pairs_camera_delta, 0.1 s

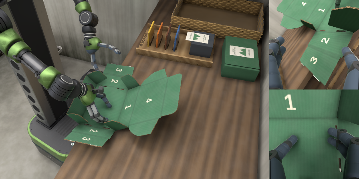R -122 99 1047, 57 68 47, -18 65 -73, 67, tips 0 -46 146, 12 37 146, -12 37 146. L -130 -132 1195, 64 74 -21, -68 67 31, 125, tips 0 72 145, 12 -71 147, -12 -71 147. Base. Camera 1687, 0 -67 -74

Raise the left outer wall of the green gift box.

R: position x=-4 y=+9 z=+8 rotation rx=-2.3 ry=-1.3 rz=+1.0 grip=-16 thumb thumb_x=+0 thumb_y=+14 thumb_z=+0 index index_x=+0 index_y=+0 index_z=+0 middle middle_x=+0 middle_y=+0 middle_z=+0 | L: position x=+0 y=+1 z=+0 rotation rx=+0.1 ry=-0.1 rz=+0.1 grip=+1 thumb thumb_x=+0 thumb_y=+0 thumb_z=+0 index index_x=+0 index_y=+0 index_z=+0 middle middle_x=+0 middle_y=+0 middle_z=+0
